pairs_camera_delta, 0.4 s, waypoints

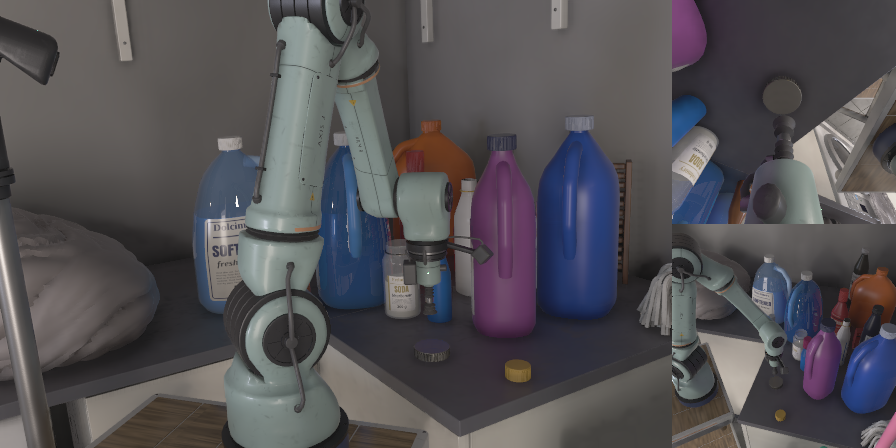R 158 149 1126, 7 97 23, -14 24 -96, 40. Camera 496, -7 -97 -23

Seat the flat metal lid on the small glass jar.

position x=+5 y=+58 z=+17 rotation rx=+0.2 ry=+0.3 rz=+0.6
